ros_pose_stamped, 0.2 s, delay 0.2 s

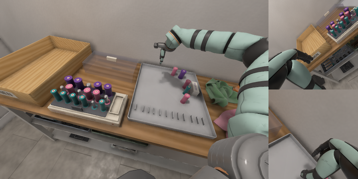R 610 -479 956, 0 1 -100, 83 -56 0, 26, tips 13 13 104, 12 66 105, 5 36 62. L 439 431 1094, 0 0 -100, -87 50 0, 81, tips 13 10 103, 18 -89 104, 3 -90 105. Base. Head -27 37. Camera 177 -39 1298, 57 -36 -73, -44 -89 9
right_pose: {position: {x: 0.6096, y: -0.4791, z: 0.9561}, orientation: {x: -0.884, y: -0.467, z: -0.004, w: 0.002}}
right_gripper: {position: 0.0258}
right_thumb: {thumb_x: 0.0132, thumb_y: 0.0130, thumb_z: 0.1043}
right_index: {index_x: 0.0122, index_y: 0.0663, index_z: 0.1053}
right_middle: {middle_x: 0.0054, middle_y: 0.0364, middle_z: 0.0620}
left_pose: {position: {x: 0.4385, y: 0.4309, z: 1.0943}, orientation: {x: -0.501, y: 0.865, z: -0.001, w: 0.001}}
left_gripper: {position: 0.0806}
left_thumb: {thumb_x: 0.0127, thumb_y: 0.0104, thumb_z: 0.1033}
left_index: {index_x: 0.0178, index_y: -0.0890, index_z: 0.1043}
left_middle: {middle_x: 0.0034, middle_y: -0.0895, middle_z: 0.1052}
base: {forward: 0.0000, left: 0.0000, turn_left: 0.000}
head: {pan: -0.472, tilt: 0.642}

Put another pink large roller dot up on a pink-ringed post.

right_pose: {position: {x: 0.5983, y: -0.5786, z: 0.9552}, orientation: {x: -0.916, y: -0.400, z: -0.002, w: -0.002}}
right_gripper: {position: 0.0260}
right_thumb: {thumb_x: 0.0133, thumb_y: 0.0136, thumb_z: 0.1043}
right_index: {index_x: 0.0123, index_y: 0.0657, index_z: 0.1054}
right_middle: {middle_x: 0.0054, middle_y: 0.0364, middle_z: 0.0621}
left_pose: {position: {x: 0.4385, y: 0.4308, z: 1.0944}, orientation: {x: -0.501, y: 0.865, z: -0.001, w: 0.001}}
base: {forward: 0.0000, left: -0.0002, turn_left: 0.000}
